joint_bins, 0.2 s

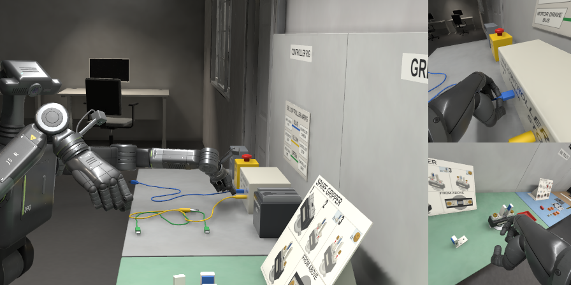R joints 90 72 -41 117 72 -104 73, 445 -358 1125, 20 23 -95, 84 -54 5, 14, tips 17 26 106, 17 68 108, 6 43 75, -10 40 66, -21 39 60. L joints 73 67 -65 66 33 -75 119, 557 690 899, 49 18 -85, 27 -96 -5, 0, tips 17 -37 105, 19 -54 107, 7 -44 70, -10 -40 62, -21 -39 56. Torso joints 224. Base. Camera 833 -1509 1484, -16 97 -17, 99 16 2

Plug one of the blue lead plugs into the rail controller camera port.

128 129 128 129 129 128 128 39 128 128 128 128 128 128 128 128 128 128 128 128 128 128 128 124 136 129 138 130 127 131 0 128 128 128 128 128 128 128 128 127 128 128 127 128 128 128 128 128 128 128
